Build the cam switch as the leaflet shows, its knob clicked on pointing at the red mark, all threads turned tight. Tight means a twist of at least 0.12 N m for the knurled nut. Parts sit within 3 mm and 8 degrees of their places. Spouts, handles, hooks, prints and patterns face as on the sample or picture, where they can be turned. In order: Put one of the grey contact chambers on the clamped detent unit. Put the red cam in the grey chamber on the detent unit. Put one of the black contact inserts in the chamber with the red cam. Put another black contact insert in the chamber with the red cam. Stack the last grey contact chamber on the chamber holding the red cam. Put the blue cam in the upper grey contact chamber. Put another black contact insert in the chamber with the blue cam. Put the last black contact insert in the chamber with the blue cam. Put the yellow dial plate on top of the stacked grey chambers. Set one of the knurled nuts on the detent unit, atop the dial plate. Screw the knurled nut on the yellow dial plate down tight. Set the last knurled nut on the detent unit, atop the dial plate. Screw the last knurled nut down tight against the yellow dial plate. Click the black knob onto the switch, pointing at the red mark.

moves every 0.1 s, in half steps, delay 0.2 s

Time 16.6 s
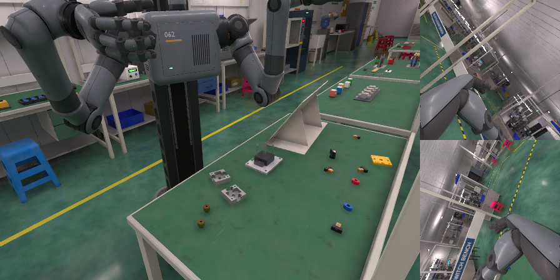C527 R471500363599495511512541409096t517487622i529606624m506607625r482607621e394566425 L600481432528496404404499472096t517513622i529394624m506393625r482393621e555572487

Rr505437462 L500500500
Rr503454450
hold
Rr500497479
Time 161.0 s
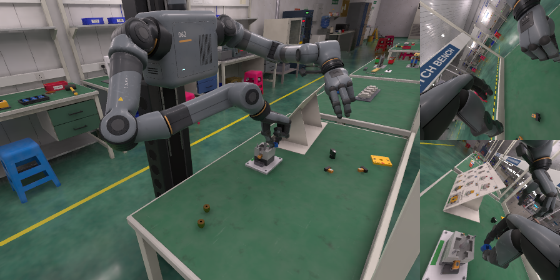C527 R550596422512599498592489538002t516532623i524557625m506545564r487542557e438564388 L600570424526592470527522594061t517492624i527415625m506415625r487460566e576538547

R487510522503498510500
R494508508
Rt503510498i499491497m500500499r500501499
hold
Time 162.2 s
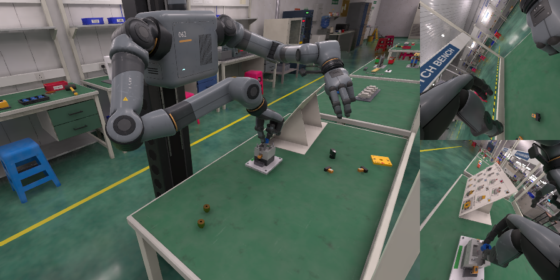C527 R545597432499600502591500540002t516532624i524558625m506545563r486543556e441564388 L600570424526592470527522594061t517492624i527415625m506415625r487460566e576538547

R500510500
R500512500
R500512500
R500510500
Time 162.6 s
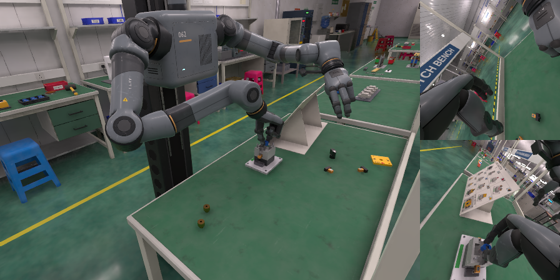C527 R545600431499600502591500540002t516532624i524557625m506545563r486543556e441564389 L600570424526592470527522594061t517492624i527415625m506415625r487460566e576538547

R500506500
hold
hold
Rt502508498i499492497
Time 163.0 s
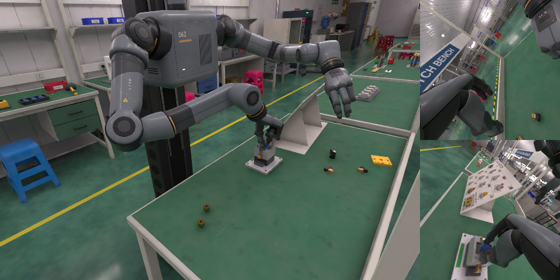C527 R545601431499600502591500541002t516532624i524557625m506545563r486543556e440565389 L600569424526592470527522594061t517492624i527415625m506415625r487460566e576538547

Rt501504499i500497499
R500498500t500499500i500501500
Rt500499500i500501500
Rt500498500i500502500
Rt500498500i500502500
Rt500496500i500505500m500500501r500500501
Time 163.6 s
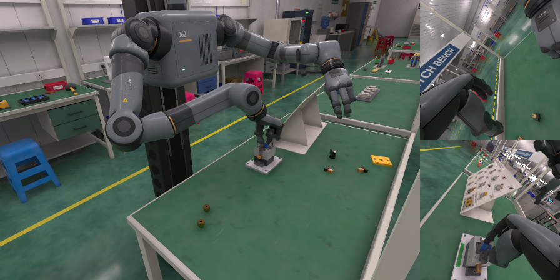C527 R545601431499600502591500541005t516531624i525559625m506545563r486543556e440565389 L600570424526592470527522594061t517492624i527415625m506415625r487460566e576538547

Rm500499505r500499504
Rt500499500m500498507r500497506
R500496500t501501500m500499508r500497507 L500498500
R504480498500502497500m500500506r500498506 L502484501503502500500
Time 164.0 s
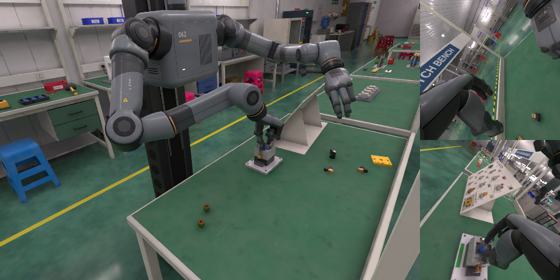C527 R545601431499600502591500540010t516527624i525563625m506544565r486543557e440565389 L600570424526592470527522594061t517492624i527415625m506415625r487460566e576538547

R515466493500502493500m500501504r500500504 L505470506504506498500
R542480483500508486500r500500503 L511480515507516497500
R568502470501512478500m500500502 L518496523509524494500
R580516464500514480500m500500501 L524504525510526493500
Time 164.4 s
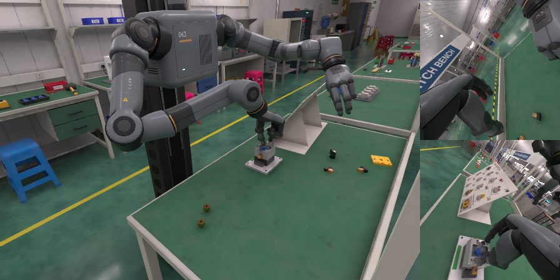C527 R546597431502600502592498540009t517528624i525564625m506543573r487540565e441564389 L600566425526592471529521593061t517492624i527415625m506415625r487460566e577536547

R583520463500516486500 L524508525512526494500
R586520463503516490500 L521508525511526491500
R586520463503516492500 L519508526510526490500
R586520463504514498500 L520508527510526490500
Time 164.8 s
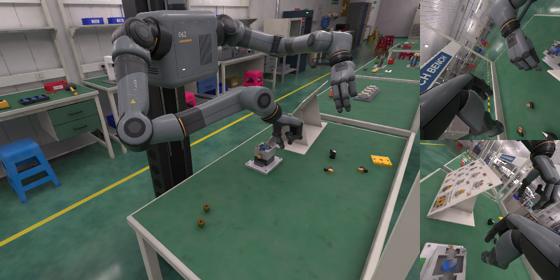C527 R561599425514599501594487532009t517528624i525564625m506544575r487540567e448567392 L604566429526593473545513588061t517492624i527415625m506415625r487460566e578532546

R586520463507514505500 L520508527510526490500
R583520463510514514500 L518506523509524491500
R578518467514512522500 L516506519507522493500
R565516470515510523500 L513504517505518493500
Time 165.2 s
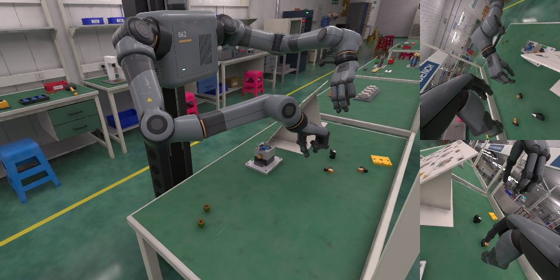C527 R582604416515599503597484519009t517528624i525564625m506544575r487540567e463566396 L609568436528593475565501576061t517492624i527415625m506415625r487460566e579530545

R553516477513508519500 L509504511503512495500
R533522484508504513500 L505502506502506497500
R516524492504502508500
R505516496
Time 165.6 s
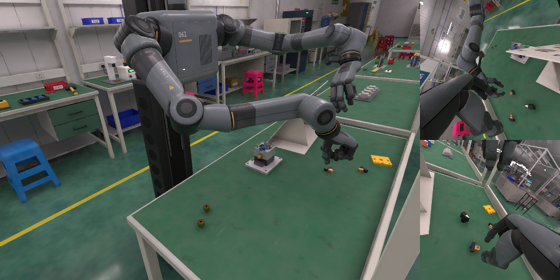C527 R596608409500599514599499511009t517528624i525564625m506544575r487540567e483557399 L612569439529592475574495567061t517492624i527415625m506415625r487460566e580529544

hold
R500500500
hold
R500502503
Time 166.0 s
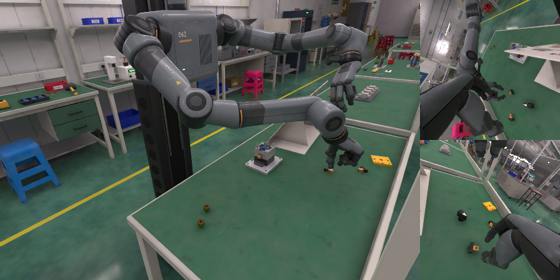C527 R598611409496599516599502510009t517528624i525564625m506544575r487540567e487555401 L612570439529592475575494566061t517492624i527415625m506415625r487460566e580529544

R500516514
R499530526
R499534519501502498500
R500528507
R500520500
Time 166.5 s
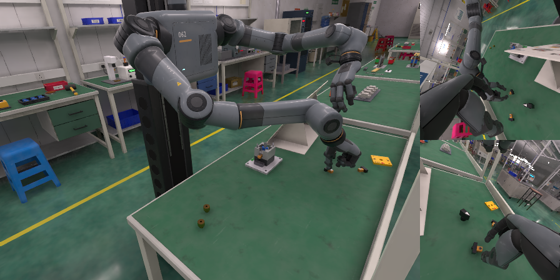C527 R598615411496599515599502510009t517528624i525564625m506544575r487540567e487556403 L612570439529592475575494566061t517492624i527415625m506415625r487460566e580529544

R500512500
hold
hold
hold
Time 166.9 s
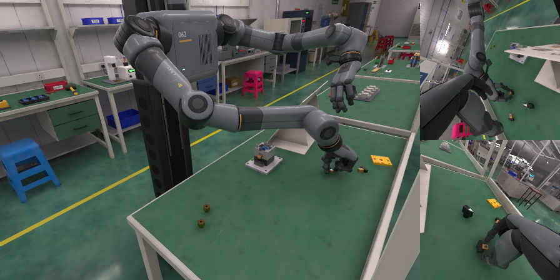C527 R598619412497599516600501509009t517528624i525564625m506544575r487540567e487558405 L612570439529592475575494566061t517492624i527415625m506415625r487460566e580529544

Rt500507500i499494500
hold
R500504500i499493499
R500504500t500507499i499493499
Rt500507499i499494499
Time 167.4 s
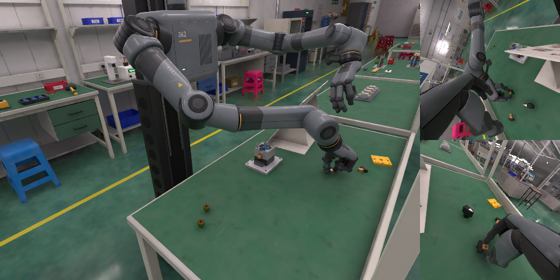C527 R598619412497599516600502509006t517530624i525562626m506544575r487540567e487558405 L612570439529592475575494566061t517492624i527415625m506415625r487460566e580529544

Rt500504499i500498500
Rt501507498i500495498m500500499r500500499
Rt501509497i499493497m500500497r500500497
hold
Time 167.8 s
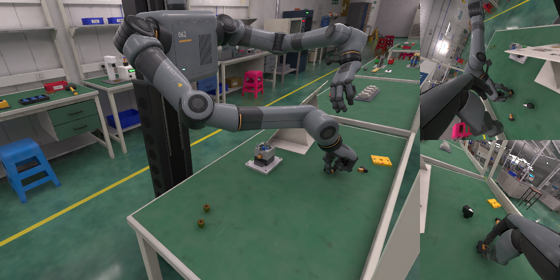C527 R598619412497599516600502509000t516534624i524557625m506544575r487540567e487558405 L612570439529592475575494566061t517492624i527415625m506415625r487460566e580529544

Rt501510497i499492497m500500497r500500497
Rm500500497r500500497
Rt502509498m500500497r500500497
Rm500500497r500500497
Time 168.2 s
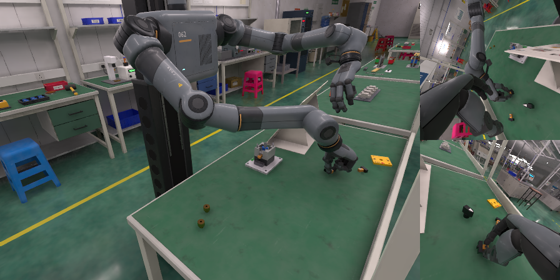C527 R598620413497599516600502509000t516535624i524556625m506544572r487540564e487558405 L612570439529592475575494566061t517492624i527415625m506415625r487460566e580529544

R497492500500498500500
R493474503500492500500m500500497r500501497
R487464508500484500500t502507498i499494498m500500497r500501498
R476470513500472500500t502506499i499495499m500500499r500502499
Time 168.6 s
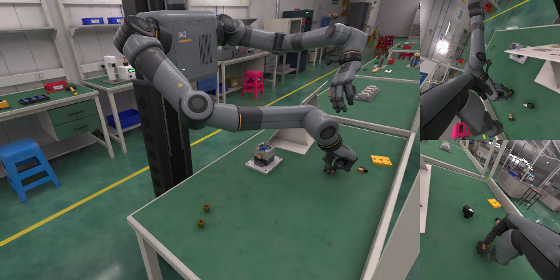C527 R598619413497599516600502509000t516535624i524556625m506544569r487540560e487558405 L612570439529592475575494566061t517492624i527415625m506415625r487460566e580529544

R470480518500464500500m500500501r500501501
R470484518500464500500t502505499m500500502r500500502
R470484518500464500500t502506498i499493497
R468484517500462500500i499492497
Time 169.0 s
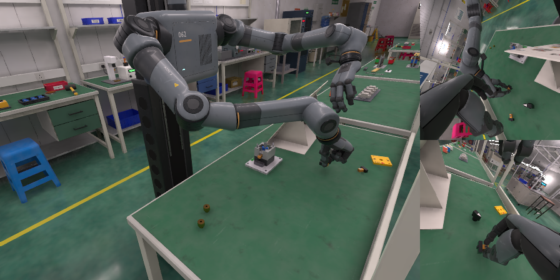C527 R593613415494599515596501528000t516535624i524557626m506544566r487542559e484557400 L612570439529592475575494566061t517492624i527415625m506415625r487460566e580529544

R469484520500462500500t502508498
R470484518500462503500t502509498i499492497m500500499r500501499
R470482518500462503500i499491497m500501498r500501498
R470482518500464500500m500500497
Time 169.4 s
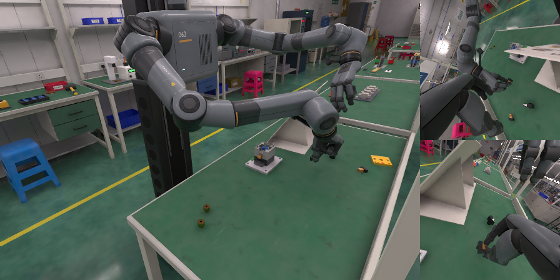C527 R587610419491599512586501551000t516535624i524556625m506544568r487541560e483555397 L612570439529592475575494566061t517492624i527415625m506415625r487460566e580529544

R467482518500464500500m500501498r500500498
R467480518502464501500i499492497
R469480520502462501500
R470480518499462502500t503509497
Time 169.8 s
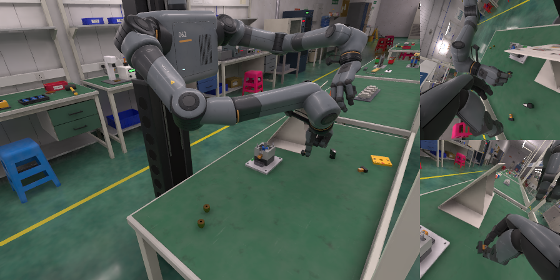C527 R579606423488599509566502575000t516535624i524556625m506544565r487542558e483553396 L612570439529592475575494566061t517492624i527415625m506415625r487460566e580529544

R470480518499464502500i499491497m500500499
R469480520500464500500
R469480520500464500500t502508498i499492497e509486494
R467482518500464503500
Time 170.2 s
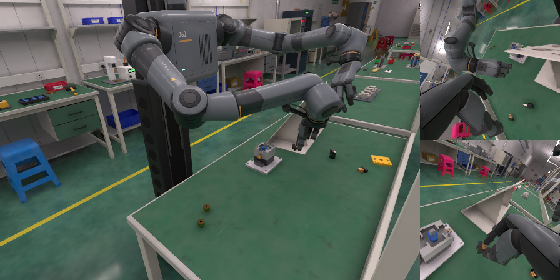C527 R572601427485599505542502591000t516535624i524556625m506545565r487542557e484551395 L612570439529592475575494566061t517492624i527415625m506415625r487460566e580529544

R467484518500462503500t502509498i499491497
R470488518500462500500
R470490518500464500500i499491497
R469492520499464502500t503507498i500493497m500500501
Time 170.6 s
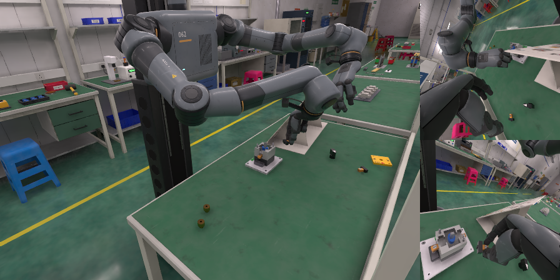C527 R565597431484599500515502599000t516535624i524556625m506545564r487542557e486549394 L612570439529592475575494566061t517492624i527415625m506415625r487460566e580529544

R468494521499462502500t503505499i500494498m500499502r500500501
R469496520502464501500m500499503r500500502
R470498518502466501500m500499503r500499503
R472500515500468500500t501506498
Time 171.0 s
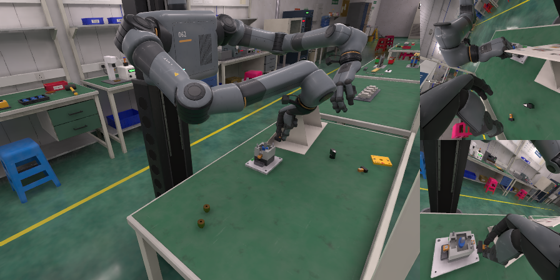C527 R558595435485599496486502599000t517535624i524557625m506545565r487542558e487548395 L612570439529592475575494566061t517492624i527415625m506415625r487460566e580529544

R477508511499474502500
R487522508499486502500
R495522504500494500500
hold
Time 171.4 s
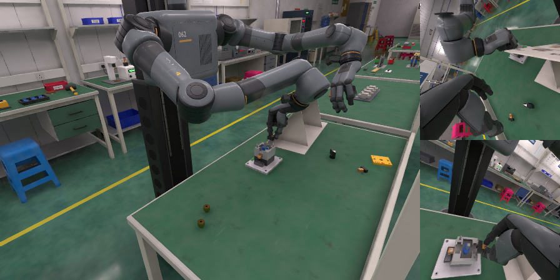C527 R553596438486599493465502594000t517534624i524557625m506544568r487541560e488548396 L612570439529592475575494566061t517492624i527415625m506415625r487460566e580529544

R500502500
hold
hold
R496502502499496502500
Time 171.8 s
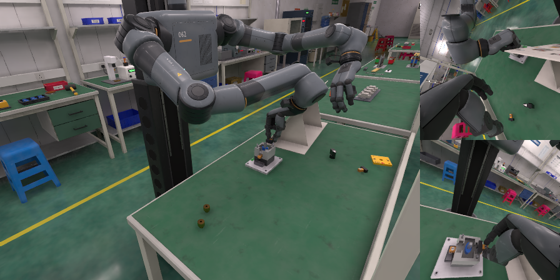C527 R552599439486599492460502592000t517535624i524557625m506544568r487541560e488549396 L612570439529592475575494566061t517492624i527415625m506415625r487460566e580529544

R493504503500494503500
R495512504502496501500
R498518503500498500500
R499514502
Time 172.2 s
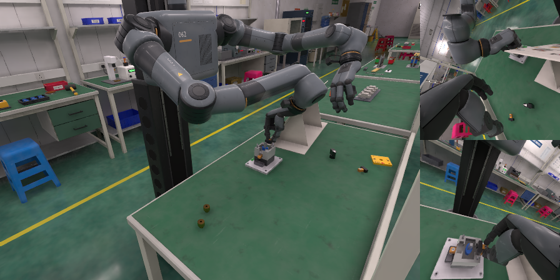C527 R551600439485599492458501591000t517535624i524557625m506544568r487541560e488549397 L612570439529592475575494566061t517492624i527415625m506415625r487460566e580529544

R500508500
R500504500
hold
hold
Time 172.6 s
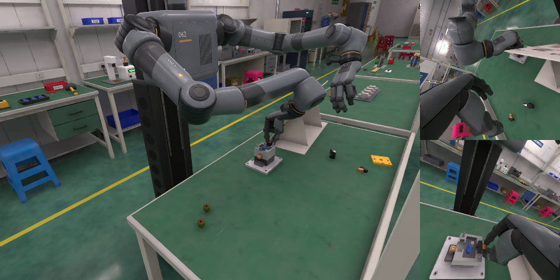C527 R551602440485599492457501590000t517535624i524557625m506544568r487541560e488550398 L612570439529592475575494566061t517492624i527415625m506415625r487460566e580529544

R500502500
R500508500
R500510500
R500510500
R498510499
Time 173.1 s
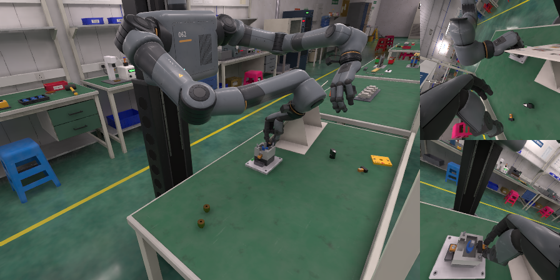C527 R551604440485599492457501590000t517535624i524557625m506544568r487541560e488550398 L612570439529592475575494566061t517492624i527415625m506415625r487460566e580529544

R498508499
R500504500
hold
Rt501507498i499493497
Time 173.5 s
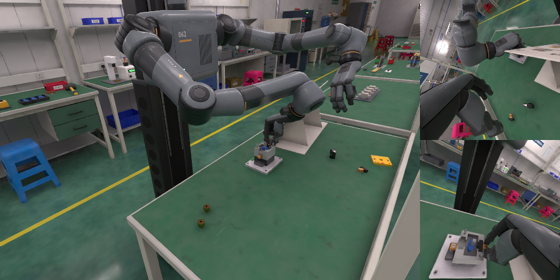C527 R551605440485599492457501590000t516535624i524556625m506544568r487541560e488551398 L612570439529592475575494566061t517492624i527415625m506415625r487460566e580529544

Rt501508498i499492497
Rt501506499i499494498m500500499r500500499
R500500500t501502500i500498500m500500499r500500499
R500498500t500499500i500501500m500500501r500500501
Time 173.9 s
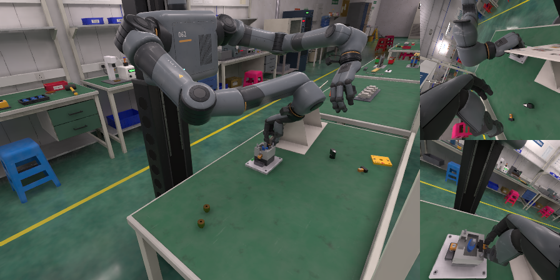C527 R551605440485599492457501590000t516535624i524556625m506544568r487541560e488551398 L612570439529592475575494566061t517492624i527415625m506415625r487460566e580529544

Rt500499500i500502500m500500501r500500501
Rt500498500i500502500
Rt500497500i500503500
Rt501495500i501505500m500500501r500500501
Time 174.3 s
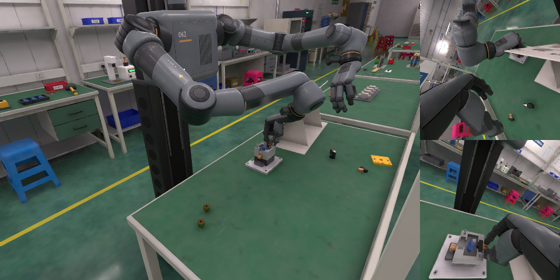C527 R551605440485599492457501590001t516533624i524558625m506544568r487541561e488551398 L612570439529592475575494566061t517492624i527415625m506415625r487460566e580529544

Rt501495499m500500504r500499503
Ri500502500m500500505r500499504
R500496500t501497499m500500505r500499504 L500496500
R507478507r500500503 L497484500500496500500
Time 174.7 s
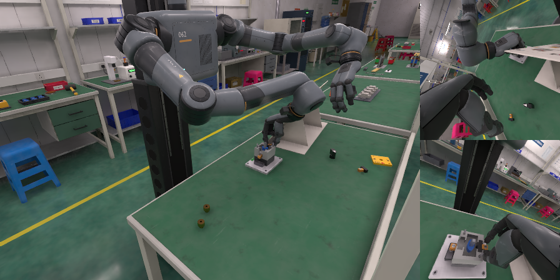C527 R551605440485599492457501590007t516530624i525563625m506544570r487540563e488551398 L612570439529592475575494566061t517492624i527415625m506415625r487460566e580529544

R512460511501504498500t502499500m500500502 L492474497500492503500
R503458495505516493500t501501501 L486486495501484508500
R494466471508528486500t500503501 L479506495501474513500
R487476459509532484500 L474518491501470516500
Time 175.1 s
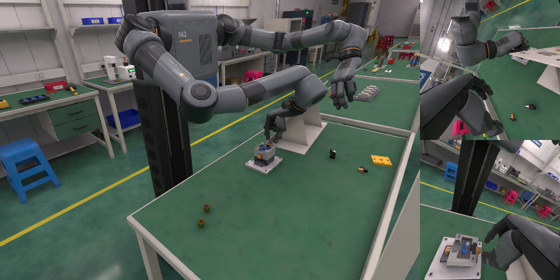C527 R553601441486599492458501591009t517528623i525562625m506544574r487540566e490550398 L612567439529593476573495568061t517492624i527415625m506415625r487460566e580528544

R485480460507534483500e429512454 L474520491500472514500e495502514
R486484461507534483500 L476522493498472513500
R486484461507534483500 L476522495498472513500
R486484461504534483500 L479520495498474513500
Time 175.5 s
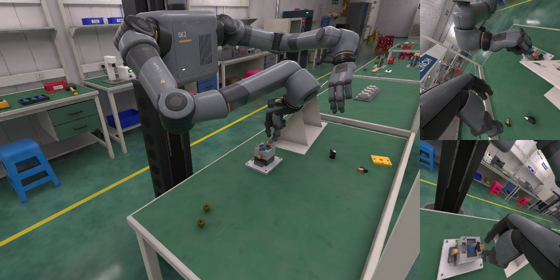C527 R551594433498600500484500599006t517530624i525562625m506544575r487540566e476552389 L606570438523596482555502583061t517492624i527415625m506415625r487460566e579529547

R486484461503534482500 L482516494497476510500
R486484461503534482500 L485514497497480508500
R485484462502534484500 L488510499498488506500
R487484464499534484500 L493504500498494503500
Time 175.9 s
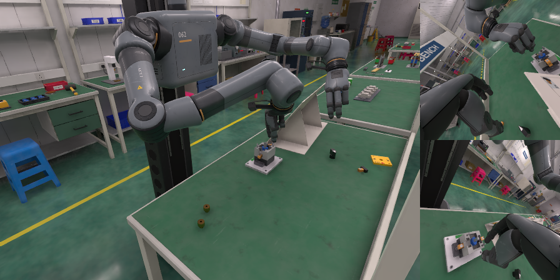C527 R548591425510599502507497600006t517531624i525562625m506544575r487540566e460555383 L602574437518597484539508592061t517492624i527415625m506415625r487460566e577531550

R487486464499532484500
R487486466499530484500 L500500500500500500500
R489488470498528486500
R492492477497522488500
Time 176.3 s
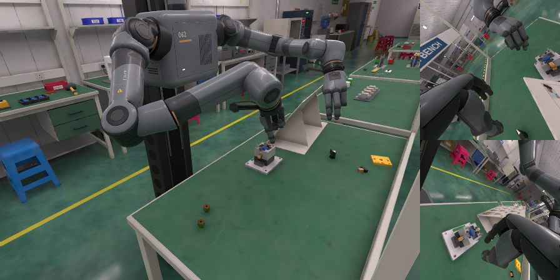C527 R545587416524597497534494594006t517531624i525562625m506544575r487540566e445556382 L600575436516597484533510594061t517492624i527415625m506415625r487460566e577531551

R494494484497514493500
R497496490498508496500
hold
R500500500500500500500
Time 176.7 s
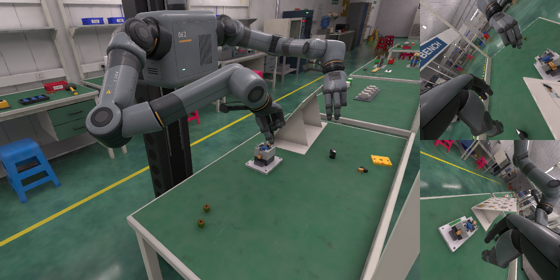C527 R544585411530595492547493588006t517531624i525562625m506544575r487540566e435557382 L600575436516597484533510594061t517492624i527415625m506415625r487460566e577532551

L500498500
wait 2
L500500500 B502500496
B506500485
B512500468
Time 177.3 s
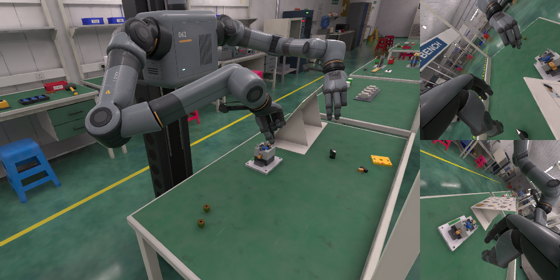C527 R544585411531595491547493588006t517531624i525562625m506544575r487540566e434557383 L600575436516597484533510594061t517492624i527415625m506415625r487460566e577531551

L501502496 B518499451
R499502494 L500502493 B523499439
B526498431
L499500497 B527498427
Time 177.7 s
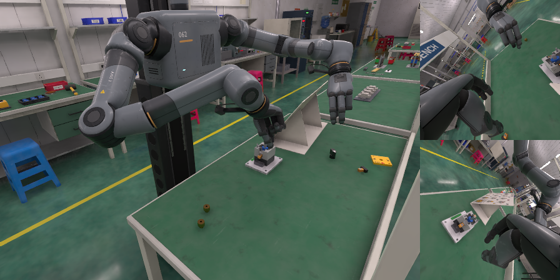C527 R541585402530595489554493584006t517531624i525562625m506544575r487540566e430557382 L599575423514597482541510591061t517492624i527415625m506415625r487460566e584531539

B527498427
B526498432
B523498440
B519498452
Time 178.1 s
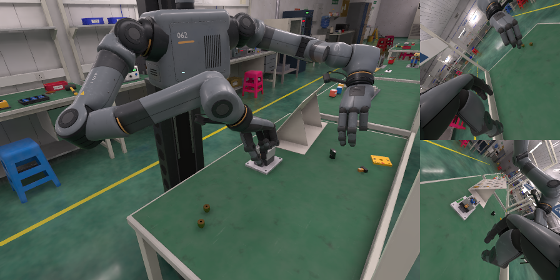C527 R528585379527595483570493571006t517531624i525562625m506544575r487540566e415557383 L589575387510597480558510581061t517492624i527415625m506415625r487460566e599532504

L499498504 B513499469
R501498504 B506499487
L503498507
hold
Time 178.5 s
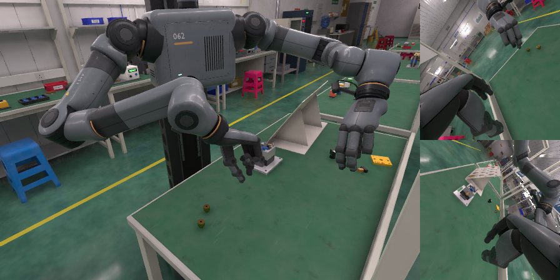C527 R516585364524595479580493559006t517531624i525562625m506544575r487540566e405557385 L578575363507598479570510571061t517492624i527415625m506415625r487460566e605532477

hold
hold
hold
hold
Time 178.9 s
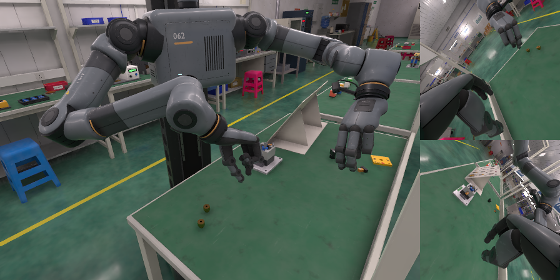C527 R516585364524595479580493559006t517531624i525562625m506544575r487540566e405557385 L578575364507597479570510571061t517492624i527415625m506415625r487460566e605531477

hold
B500500500 E503500
E520500
E550500
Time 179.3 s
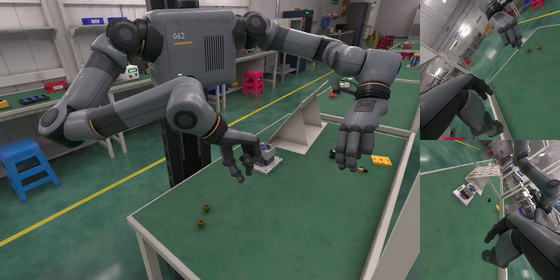C527 R516585364524595479580493559006t517531624i525562625m506544575r487540566e405557385 L578575363507597479570510571061t517492624i527415625m506415625r487460566e605532477

E584500
E613500
E633500
E641500
